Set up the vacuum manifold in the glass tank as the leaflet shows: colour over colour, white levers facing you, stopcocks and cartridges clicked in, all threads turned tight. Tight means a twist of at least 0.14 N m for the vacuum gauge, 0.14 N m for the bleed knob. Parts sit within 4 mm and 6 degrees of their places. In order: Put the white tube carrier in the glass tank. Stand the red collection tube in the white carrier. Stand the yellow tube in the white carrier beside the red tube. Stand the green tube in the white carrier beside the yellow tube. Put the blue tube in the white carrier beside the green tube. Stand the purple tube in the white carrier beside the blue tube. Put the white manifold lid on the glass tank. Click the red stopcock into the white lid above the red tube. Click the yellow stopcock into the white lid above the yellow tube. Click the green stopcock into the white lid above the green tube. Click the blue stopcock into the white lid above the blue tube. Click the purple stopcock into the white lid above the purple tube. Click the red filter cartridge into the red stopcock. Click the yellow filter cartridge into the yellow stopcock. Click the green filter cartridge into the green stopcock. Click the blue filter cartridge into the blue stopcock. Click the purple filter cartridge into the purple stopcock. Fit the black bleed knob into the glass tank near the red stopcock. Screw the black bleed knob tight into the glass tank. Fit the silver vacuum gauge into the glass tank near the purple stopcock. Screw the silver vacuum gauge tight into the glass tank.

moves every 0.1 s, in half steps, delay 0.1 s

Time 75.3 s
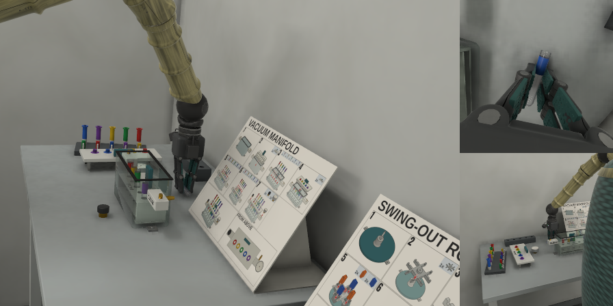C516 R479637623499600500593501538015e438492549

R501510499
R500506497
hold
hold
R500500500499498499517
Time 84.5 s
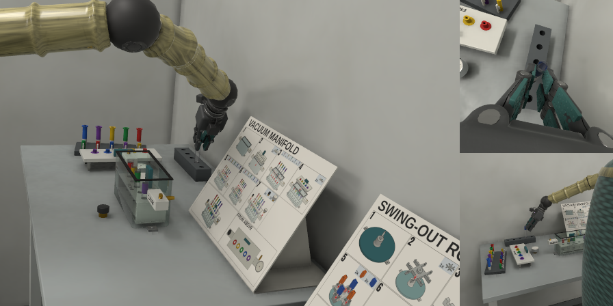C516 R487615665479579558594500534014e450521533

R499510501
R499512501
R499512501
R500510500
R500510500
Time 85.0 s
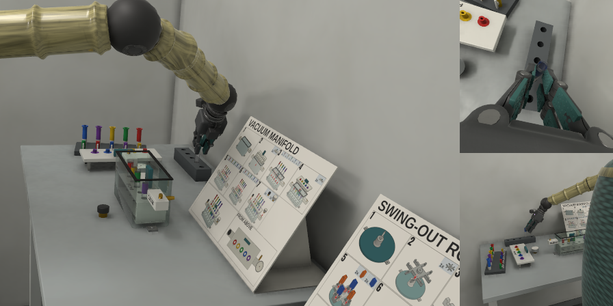C516 R487618666479579557594500534014e451523534

R500510500
R499512501
R499512501
R499510501
R500494500
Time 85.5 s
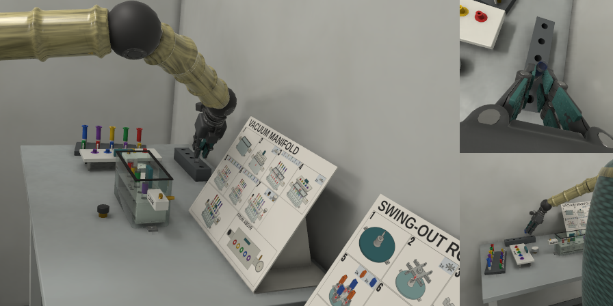C516 R487621666479579557594500534014e451525535

hold
hold
hold
hold
hold
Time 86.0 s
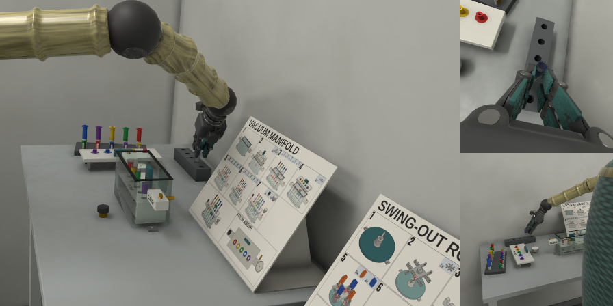C516 R487620666479579558594500534014e451524534

R497506500
R497510500500500500516
R500508500
hold
hold
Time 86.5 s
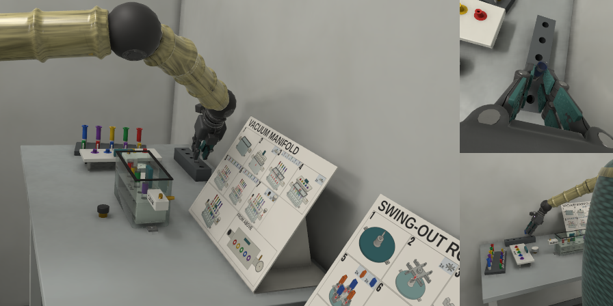C516 R487622666479579558594500534026e451526535

hold
hold
hold
R499486501
R499466501
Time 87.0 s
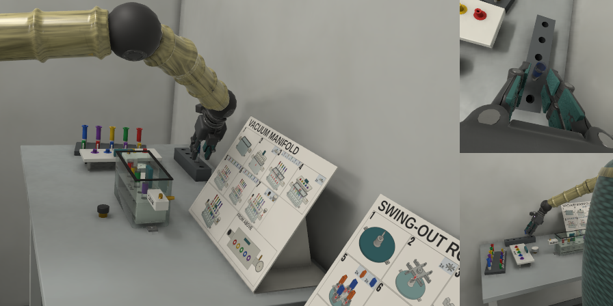C516 R487622666479579558594500534031e451526535

R497442503493498496500
R496430504481498493500
R493438513470498491500
R490462516460498487500
R493490516454496481500
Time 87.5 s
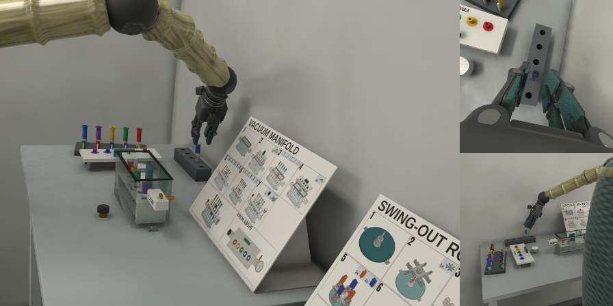C516 R487610666481584551594500535030e447511541

R495508514452496481500
R495516514453498482500
R495514514459498482500
R495510511469498486500
R497506506480498492500e480506544
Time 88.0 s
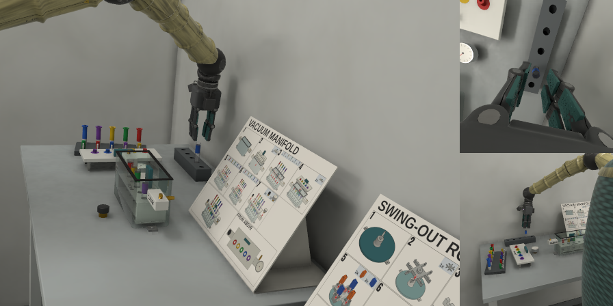C516 R485609670496599509593500538030e434500571

R499504501
hold
hold
hold
hold
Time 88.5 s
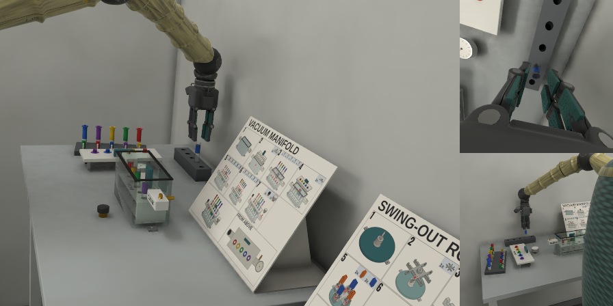C516 R485610671499600501592501538030e431501576

R500512500
R499526499499500499500
R499530499
R500524500
R500516500
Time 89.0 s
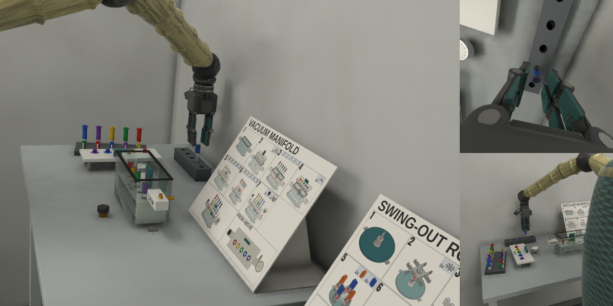C516 R485615671500600500592500538031e431503578

R500510500
hold
hold
R497500500500500500478
hold
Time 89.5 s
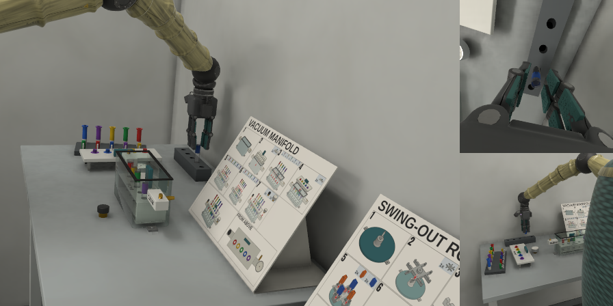C516 R485617671500600500592500538031e432504578

R500500500
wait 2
R500500500500500500497
R500500500500500500497
R500500500500500500497
R499500499500500500497
R499496499500500500497
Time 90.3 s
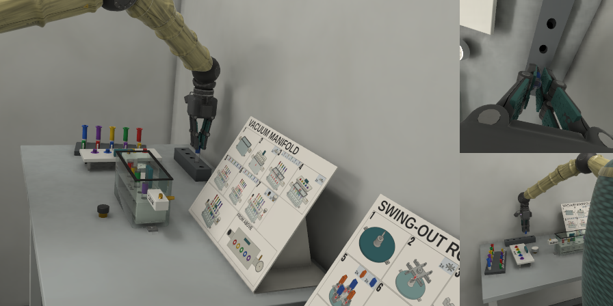C516 R485617671500600500592500538011e432504578

R499482501500500500497
R499460501500500500497
R497422497500500500497
R497392489500500500497
R488390463500500500504
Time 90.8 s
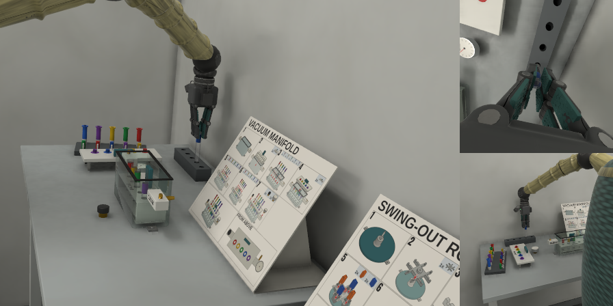C516 R484605671500600500592500538011e430499576

R475408434e490414424
R463436403e493412401
R454462381e491418391
R445478372e487424387
R443484372e481432390
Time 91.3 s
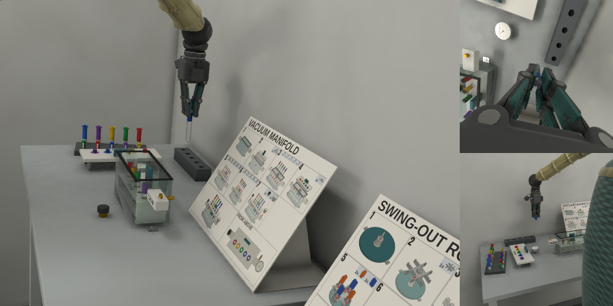C516 R476587647501600501592499538011e427475555

R443484369e477438389
R445484369e474444389
R450484368e473452387
R452486368e468460386
R459486366e467468382
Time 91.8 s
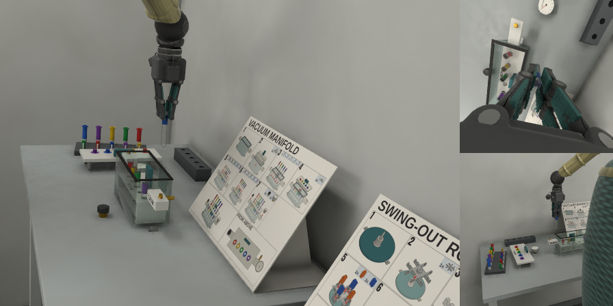C516 R461582612500600501592499538011e420458524

R465490366e465476383
R477512377e476490401
R484540396e490506427
R495574431e512520470
R498592465e530526512
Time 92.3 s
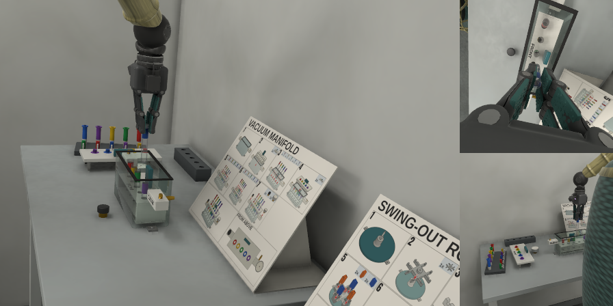C516 R454587580500600501592500538011e413454496

R498578487e530524526
R500550497
R499522499
hold
hold
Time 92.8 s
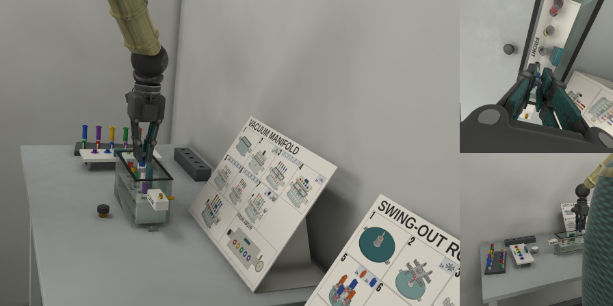C516 R455601577500600500592500538011e419459499

hold
R500502503
hold
R501502501
R501504501
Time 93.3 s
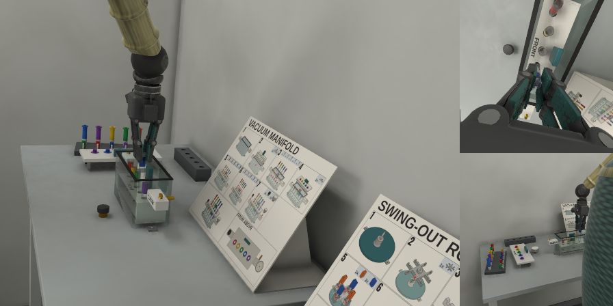C516 R455602578500600500592500538011e419459500

R500510500
R500516500
R499524501
R499532501
R500538500
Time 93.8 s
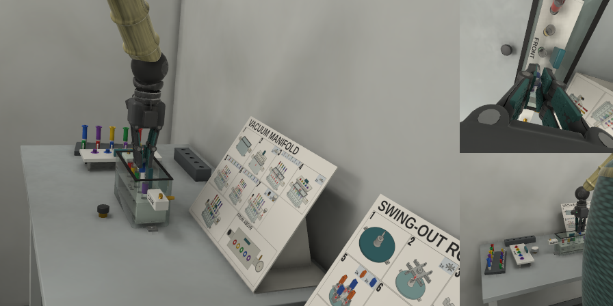C516 R455606578500600500592500538011e421461502

R500538500
R500532500
R499524499
R497514500
R497508500
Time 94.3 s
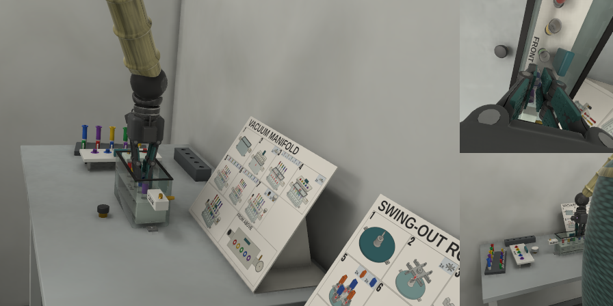C516 R455615577500600500592500538011e425464507

hold
hold
R500500500500502500510
R500500500500502500508e501502496
Re501504496
hold
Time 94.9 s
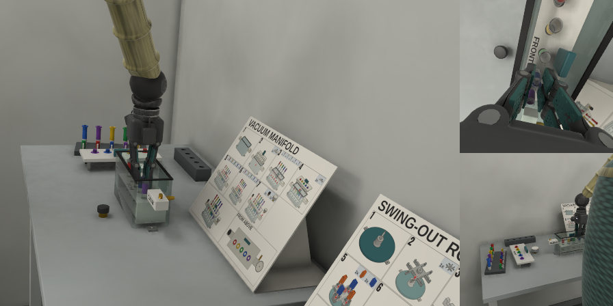C516 R455616577500600500593500538019e425465507

hold
hold
R499484501
R499466501
R499442501
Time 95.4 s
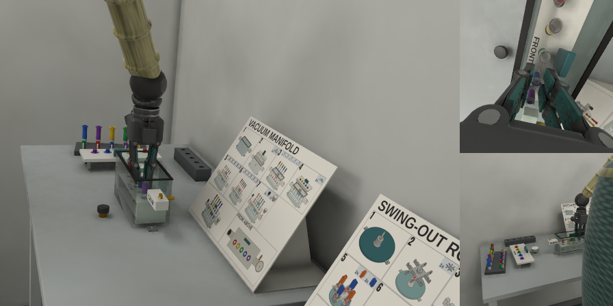C516 R455615577500600500593500538019e425465507

R497428509500502500500
R491442527500514500500e476472499
R484470551500526500521e487476543
R477492584499542499500e490476594
R469508607499554499500e487480629
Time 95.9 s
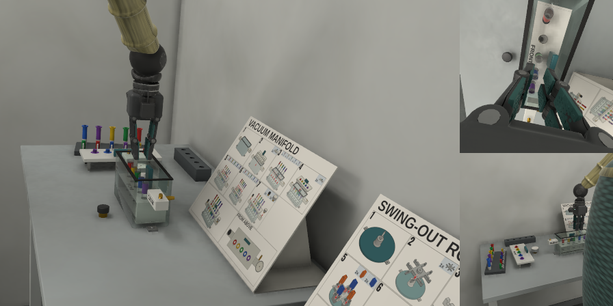C516 R453601583500600501596500528020e418457506

R464514618500562500500e480486645
R461514621500562500500
R464512621500564500500
R463514622500564500500
R463514622501564499500
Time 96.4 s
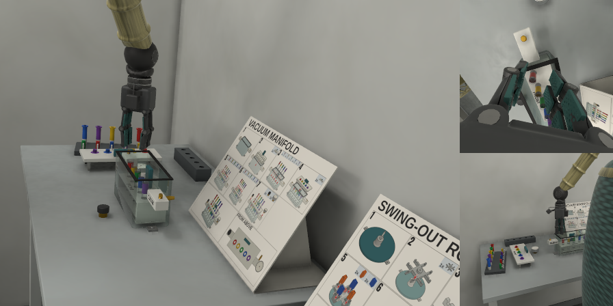C516 R444604614500600499596500472040e412454545

R463514622501564499500
R464514621503562500500e457520614
R465516619503562500500e455526607
R467532610501558499500e455536607
R471546597501552499500e461546601
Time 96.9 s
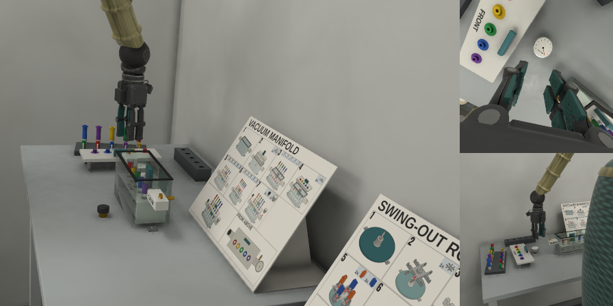C516 R434608647500600500564500423040e399458579

R480548572501538499500
R489538543501522499500
R495520517503510500500
hold
R501500499
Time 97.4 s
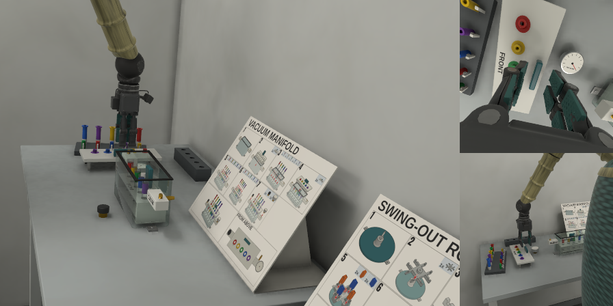C516 R428618664500600500537500407040e392467598

hold
hold
hold
R501498499
R501498499
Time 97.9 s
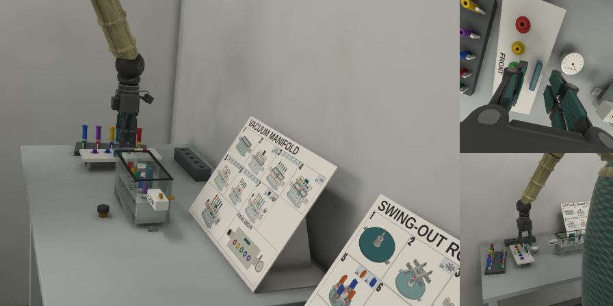C516 R429619664500600500537500407040e392467597

hold
hold
R494512497
R489522497
R491528497
